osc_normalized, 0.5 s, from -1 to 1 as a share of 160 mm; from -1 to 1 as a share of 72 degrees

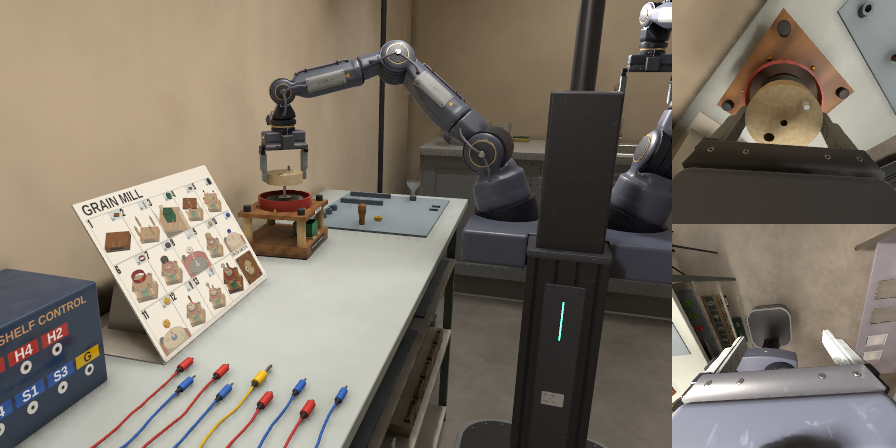R 402 -189 400, 0 0 -100, 0 -100 0, 110. L -63 725 201, 0 0 -100, 68 -73 0, 99. Base. Camera -1413 76 474, 90 33 -27, 35 -94 0

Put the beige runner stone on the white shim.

[0.000, 0.000, 0.000, 0.000, 0.000, 0.000, -1.00, -0.002, 0.000, -0.055, 0.000, 0.000, 0.000, -0.58, 0.000, 0.000, 0.000]
